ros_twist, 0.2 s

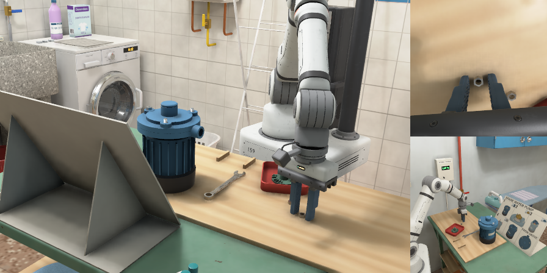R 504 365 26, 0 0 -100, 0 -100 0, 26. Base. Camera 1234 792 493, -67 -66 -35, -71 71 3

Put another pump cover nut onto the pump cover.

twist: {linear: {x: 0.000, y: 0.000, z: -0.002}, angular: {x: 0.00, y: 0.00, z: 0.00}}
gripper: {position: 0.000}
cmd_vel: {linear: {x: 0.000, y: 0.000}, angular: {z: 0.00}}
